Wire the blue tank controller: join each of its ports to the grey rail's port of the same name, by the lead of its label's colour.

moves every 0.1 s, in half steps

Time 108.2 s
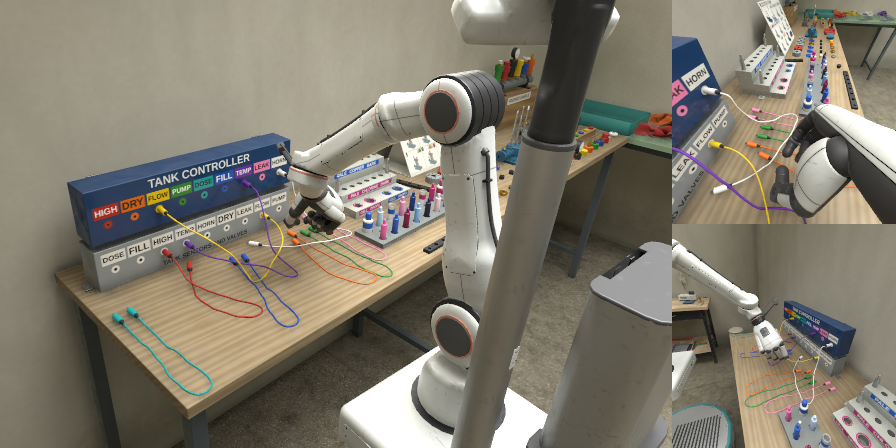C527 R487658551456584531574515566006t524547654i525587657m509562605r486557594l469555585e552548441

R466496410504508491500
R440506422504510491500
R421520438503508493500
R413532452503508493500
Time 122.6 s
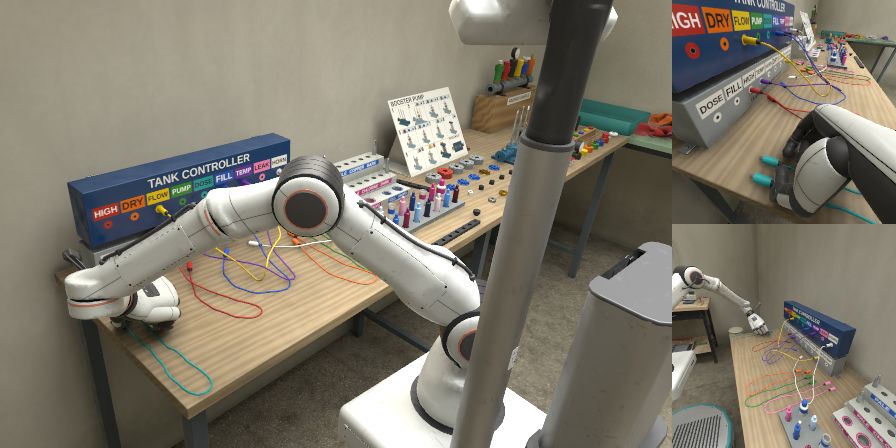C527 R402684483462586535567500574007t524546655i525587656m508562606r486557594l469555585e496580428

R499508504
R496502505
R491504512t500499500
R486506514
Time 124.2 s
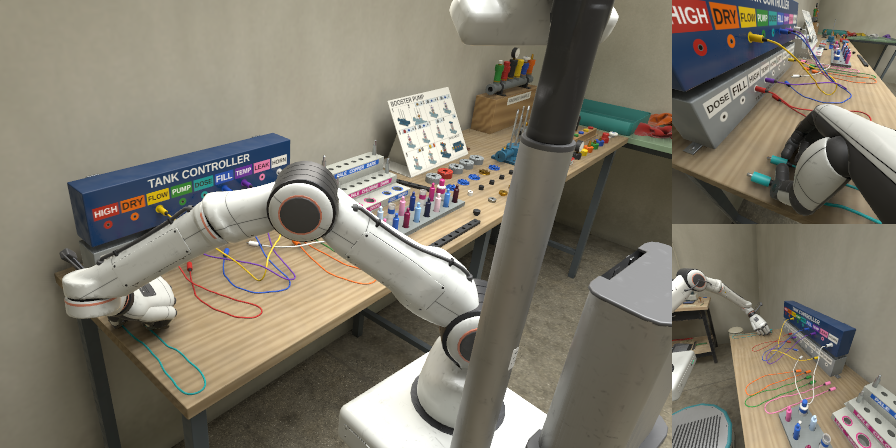C527 R399685485462586535567500574000t525550655i526581657m508561605r486557594l469555585e494583429

Rt500508496i502492496m500500496r500500496l501501497
R504502500t501513494i503487493m500500495l501501496
R504494500i502487493m500500495r500500496
R507486498t501513494m500500495r500500496l501501496
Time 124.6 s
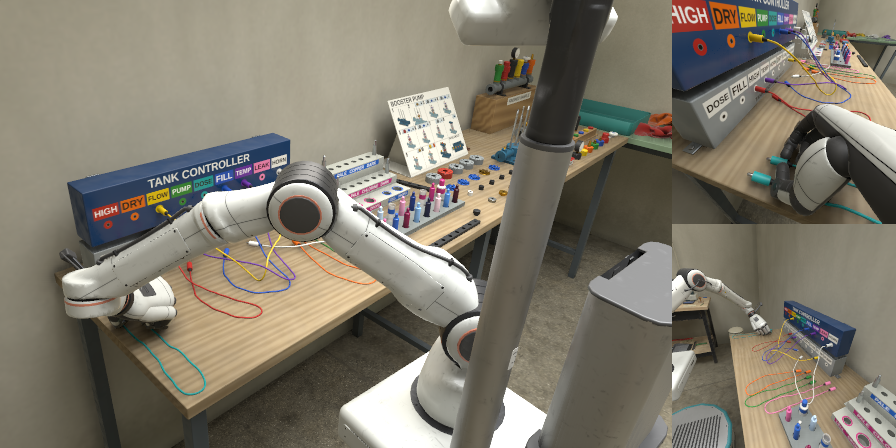C527 R399685485462586535567500574000t525552654i527579656m509562599r486557589l470556581e494583429

R508476497t501511495i501489494m501500496r500500496
R506468496t500507497i501493497m501500496r500501496l501501497
R503464503500502500500t500506498i501495498m500500496r499501496l500501497
R499468515m500500496r499501496l500501497
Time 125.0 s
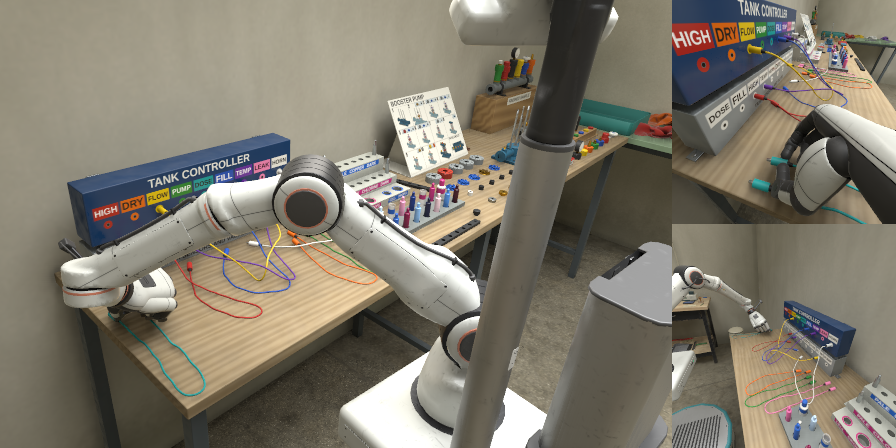C527 R400679485462586535568500573000t524551655i526580657m509562594r486558584l470558576e496580429

R490474533i501494497m500500496r499501496l500501497
R480482546m500501497r500501497l500501497
R476484553
R475486555m500502498r500502498
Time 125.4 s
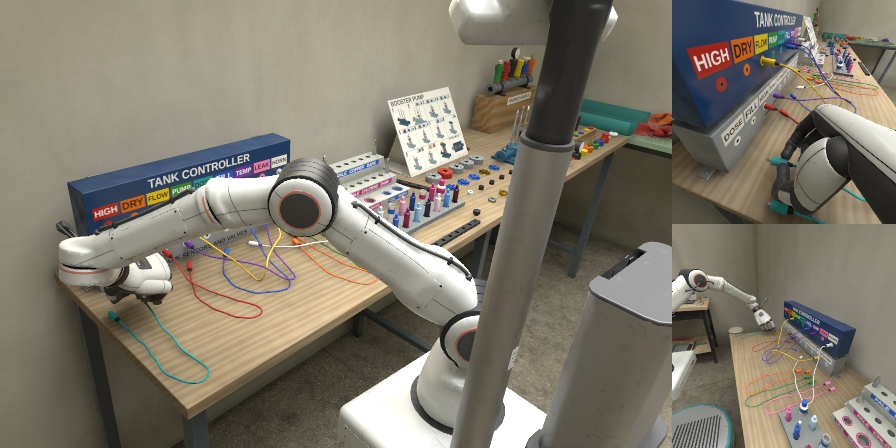C527 R395675495463586535568500573000t524551655i526580657m509563590r486559580l469559573e495583432

R475490548t501508496i501493496l500500499
R476494540t501507497i501493497r499502499
R480498531501500503500t501506497i501494497
R483500522t501507497i501493497
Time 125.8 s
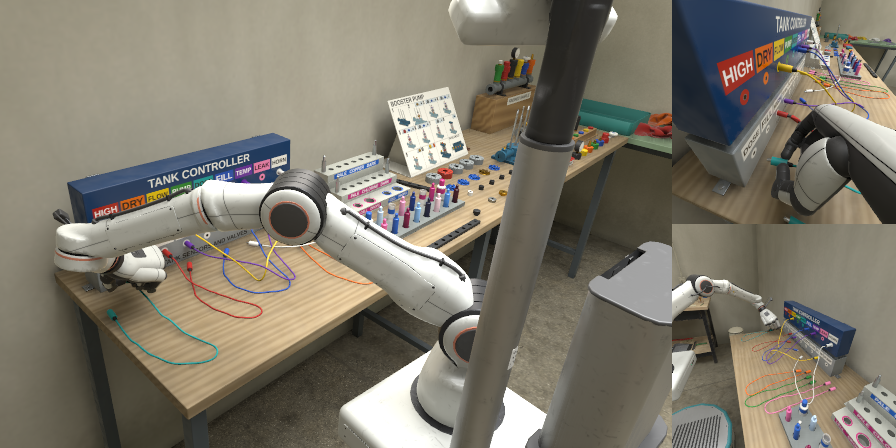C527 R389674503463586535568500573000t524551655i526580657m509564589r485561579l469559572e491589437

R492500510t502509496i502492496
Rt501506497i501494497
hold
hold
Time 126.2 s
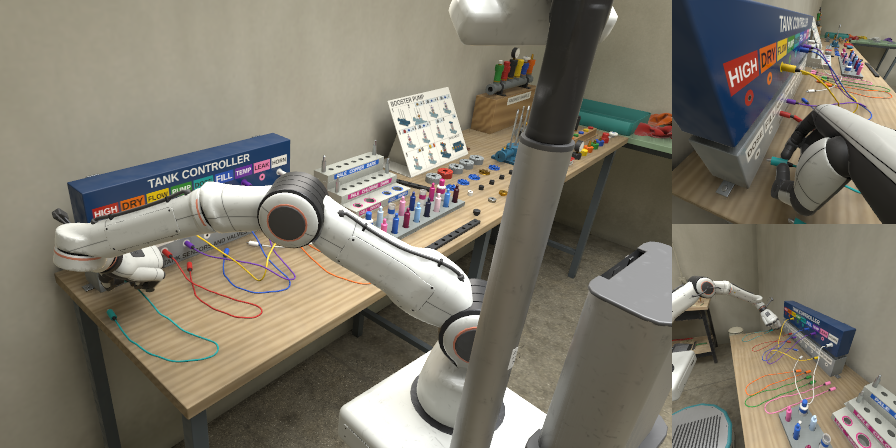C527 R389675504462586535568500573000t524551654i526579657m509564589r485561579l469559572e490591437

R502498501
R501498503500502500500t501507497i501493497
R494498511500504500500t502511495i502490494m500500501l501500501
R489498517502506501500i502489494l501500500
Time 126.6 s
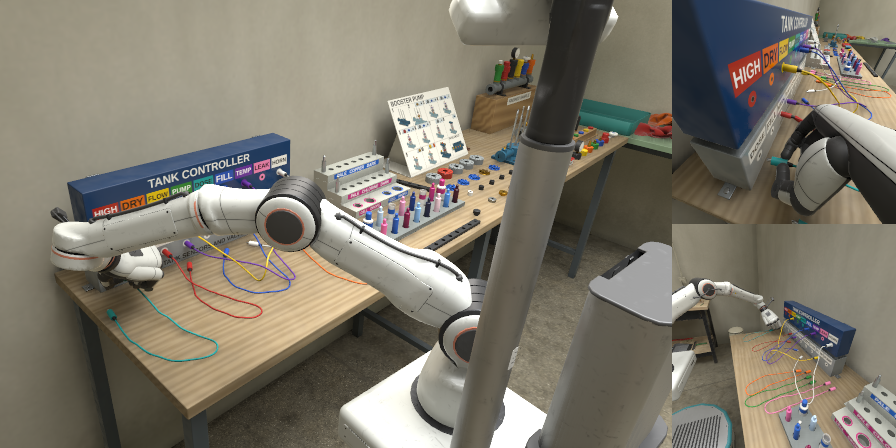C527 R387674506463586536570500572000t524551654i526579656m509564589r485561580l469559572e489593438

R487498518t501512495
R489498513t502514493i503487493
R488494510t502512495i502489495m500500499
R486492510499500502500
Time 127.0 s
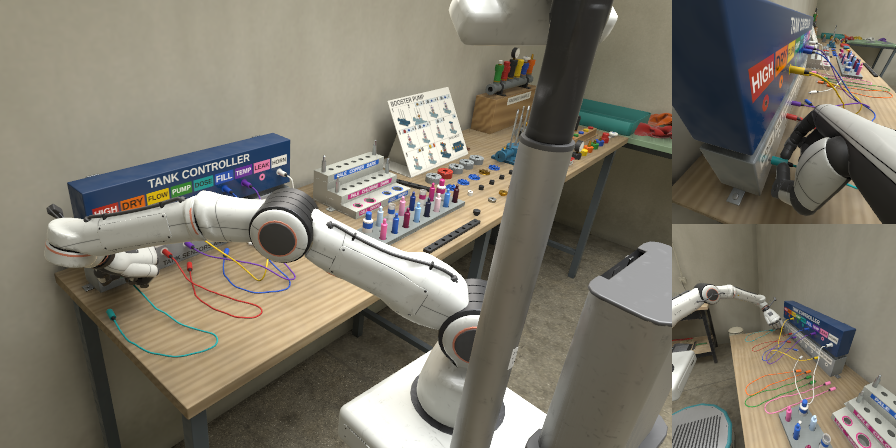C527 R385674509464586537571500571000t524552654i526579656m509564589r485561580l469559572e487599439

R484492509t502514493i502487493
R485494511t503516492i503484491
R488498508t503518491i504482490
Rt504520490i504479488
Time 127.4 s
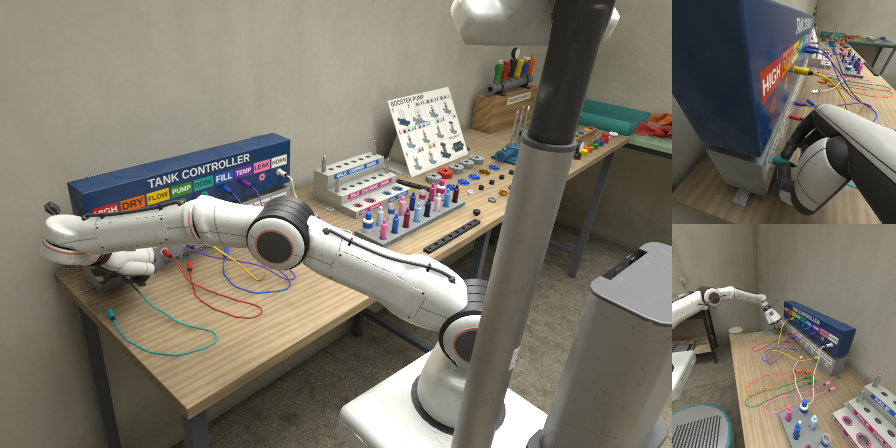C527 R383674510463585537571500570000t523553654i526580657m509564589r485561580l469559572e485603440

Rt505522488i505477486
Rt505523487i505476485
Rt505522488i505478486
R497494501t504518491i504481489r500501499l500501499
R501494498t504513494i503485492m500501499r500501498
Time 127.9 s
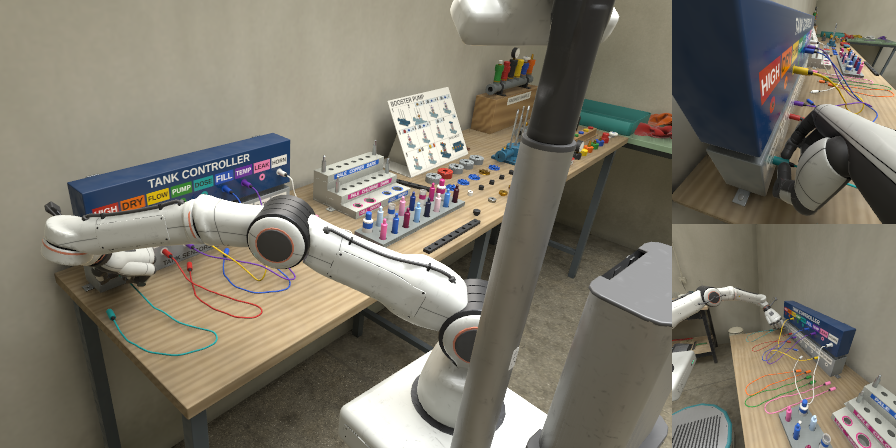C527 R383674510463585537571500570000t523553654i526580657m509564589r485561579l468560572e486603440

R501494496t503509496i502489495m500501498
R504496495t502506498i501492497m500500499
R504496495t502505498i501494497
Rt501504498i501495497m500500501r500500501
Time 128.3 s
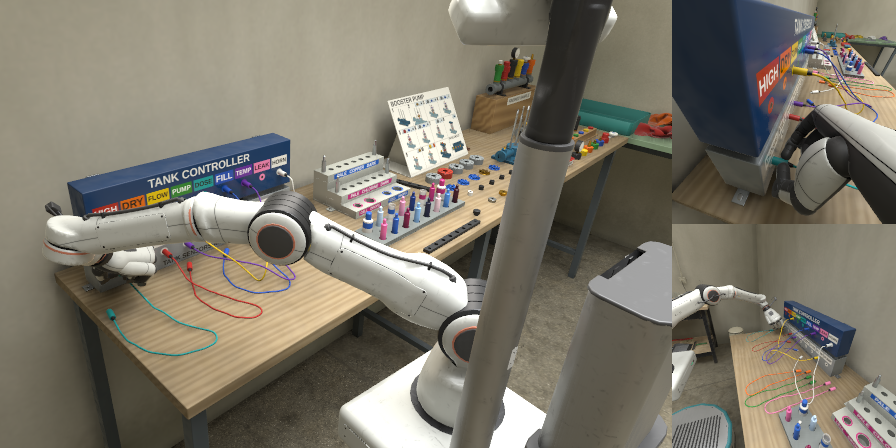C527 R383674509463585537571500571000t524552655i526580657m509564587r486562578l468560571e486601440

Rt501503499i501496498m500499502l501499501
Rt501502499m500499503r500499503l501499502
Rt500502499i500497499r500499502
Rt500501499i500499499m500501499r500500499l500501500
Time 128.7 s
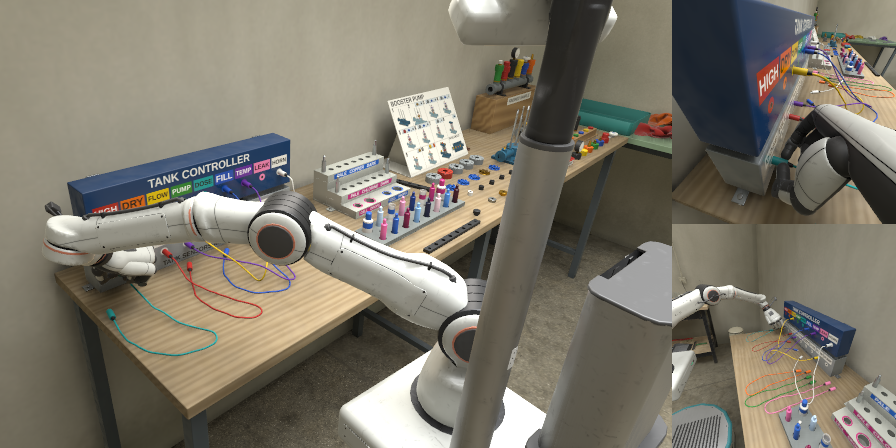C527 R383674509463585537571500571000t524552655i526581657m509563590r486561581l469559573e486601440

Rt500499500i500500499m500501498r500501498l500501498
Ri500501500
Rt500498500i500501500
Rt500497500i500502500
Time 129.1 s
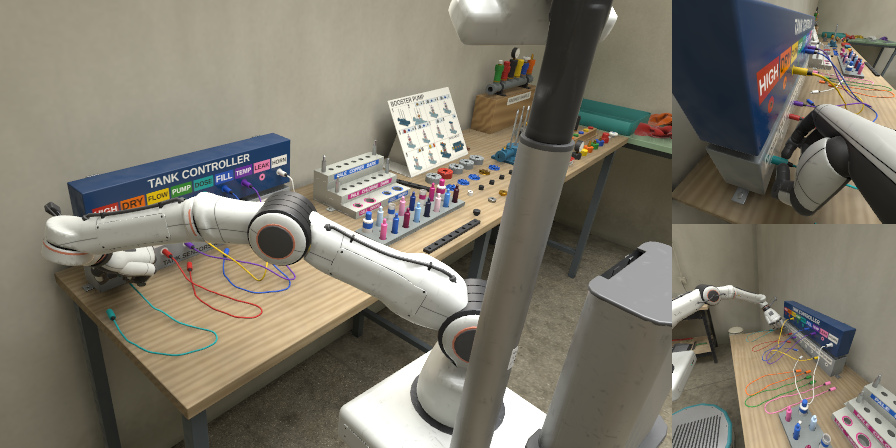C527 R383674509463585537571500571002t524550655i525583658m509564588r486561579l468560571e486601439

Rt500496500i500504499
hold
Ri499503500m500499501r500499501l500499501
Ri499500500m500499508r500498506l502496504
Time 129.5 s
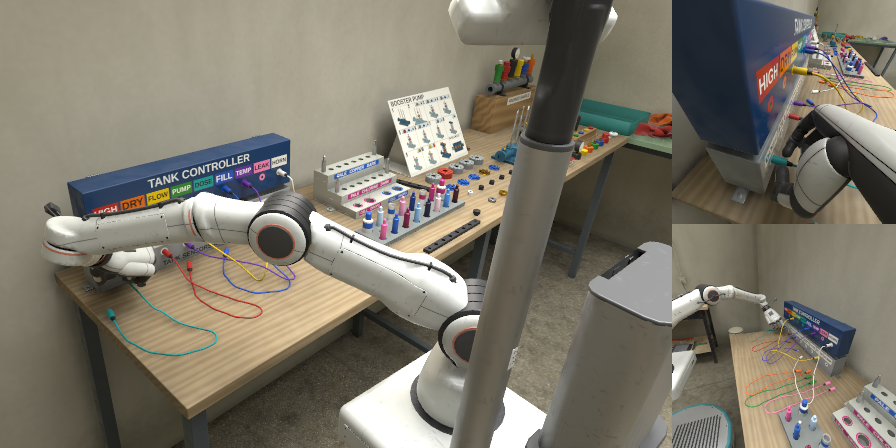C527 R383674509463585537571500571007t524547655i525587657m509564589r486561580l468559572e486601439

Rm500497510r500498505l501498505
Ri500499500m500498511r500498509l501498508
R503494499m500500504r500499506l501499507
R509486493m499500503r500500505l501499503
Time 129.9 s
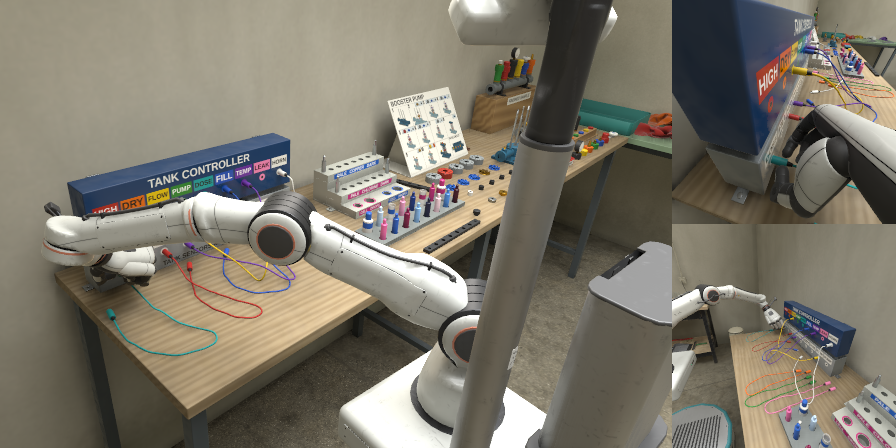C527 R383673509463585537571500571006t524547655i525586657m509562600r486558589l469556581e486601439

R518476486m499500503r500500503l501500502
R529468475r500500503l500500503
R539468465500502500500m500500503
R552466453500504500500m500501503r500499502
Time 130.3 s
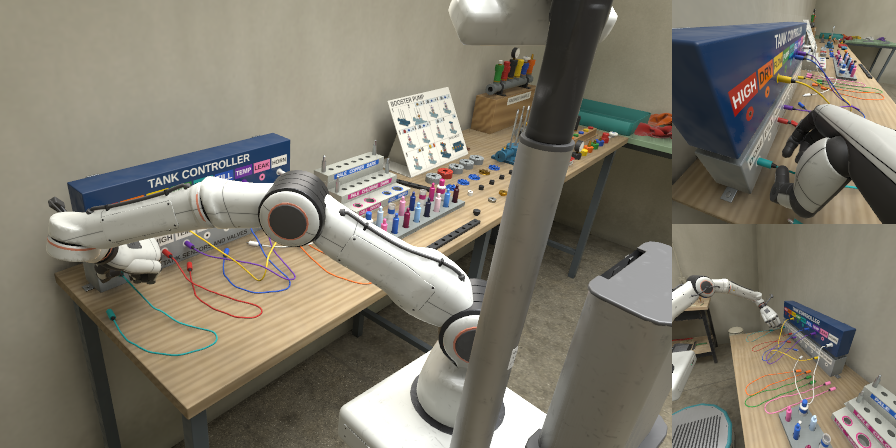C527 R390668502463585537571500570005t524547655i525586657m509561604r486558593l469556584e491590437

R560466448501506498500l501500501
R568466440499506497500
R574470440499506497500
R586478453499506497500
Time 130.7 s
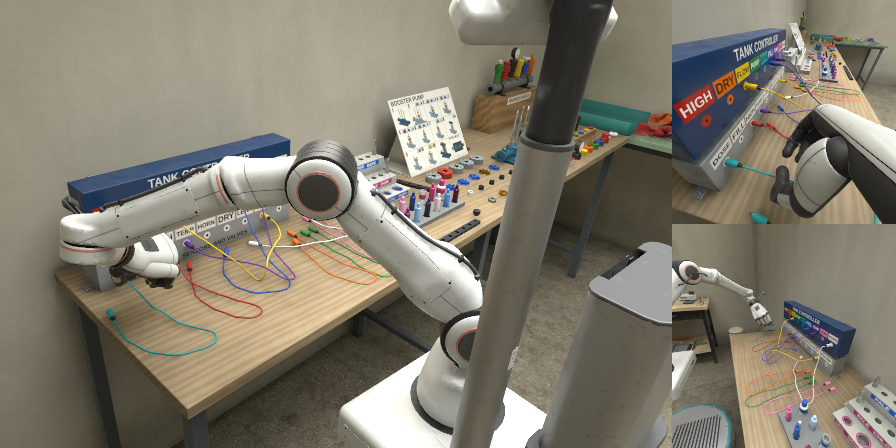C527 R405661490464585539573500568006t524547655i525586657m509562605r486557594l470556584e501575431

R594492471499506497500
R594510501499506497500
R589526525499506497500
R579536540499506497500
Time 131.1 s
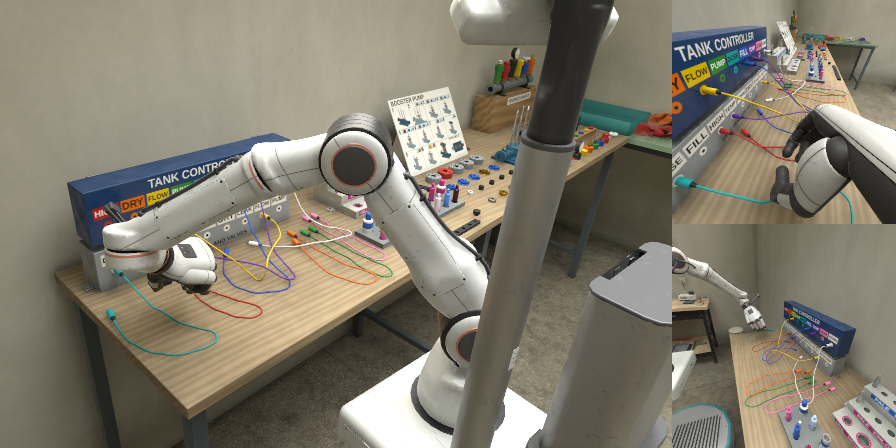C527 R424665491466585539576500566006t524547655i525586657m509562605r486557594l470556584e513564430

R570540541498506499500
R556542534498506499500
R540542524
R525540514501504498500
